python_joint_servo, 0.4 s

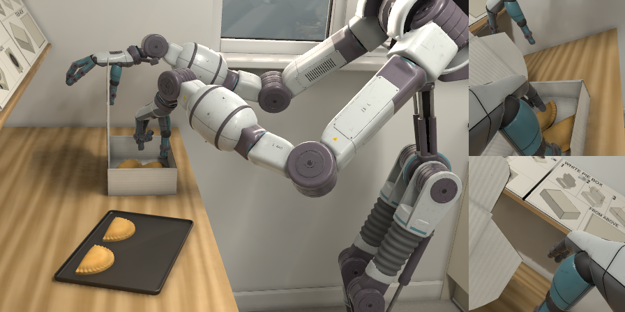R joints 56 14 -15 74 31 -49 -8, 974 -157 1053, 45 16 -88, 84 27 48, 119, tips 21 -14 152, 30 130 154, 6 130 154. L joints 51 21 -36 92 40 -75 -1, 754 35 935, 0 0 -100, -78 62 0, 47, tips 22 -12 153, 21 -104 154, 9 -54 93. Torso joints 545. Base. Camera 567 1622 1507, -4 -94 -34, -100 1 6
right.servo_j([0.977, 0.237, -0.270, 1.290, 0.537, -0.850, -0.132])
right.gripper.move(0.119)
right.move_thumb(0.021, -0.014, 0.152)
right.move_index(0.030, 0.130, 0.154)
right.move_middle(0.006, 0.130, 0.154)
left.servo_j([0.885, 0.365, -0.634, 1.614, 0.701, -1.301, -0.013])
left.gripper.move(0.047)
left.move_thumb(0.022, -0.012, 0.153)
left.move_index(0.021, -0.104, 0.154)
left.move_middle(0.009, -0.054, 0.093)
torso.move(0.545)
base.move(0.000, 0.000, 0.000)

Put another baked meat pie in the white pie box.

right.servo_j([0.977, 0.236, -0.270, 1.291, 0.535, -0.850, -0.131])
right.move_middle(0.006, 0.130, 0.155)
left.servo_j([0.898, 0.437, -0.576, 1.685, 0.717, -1.389, 0.051])
left.move_index(0.021, -0.103, 0.154)
